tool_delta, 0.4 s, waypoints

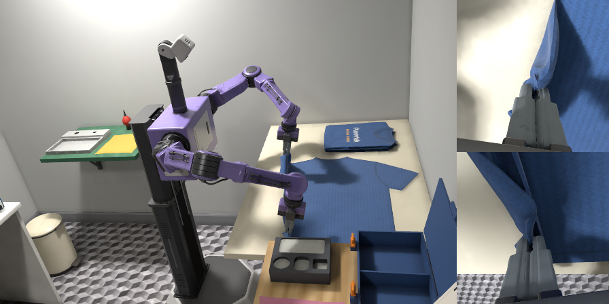R 59 1006 1267, -21 98 6, 94 22 -25, 4. L 117 937 1746, -18 98 5, 95 19 -25, 5. Base. Camera 1068, -8 45 89, 99 17 0

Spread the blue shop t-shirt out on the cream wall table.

R501477505500500500502 L499500500500500500501 B520500499
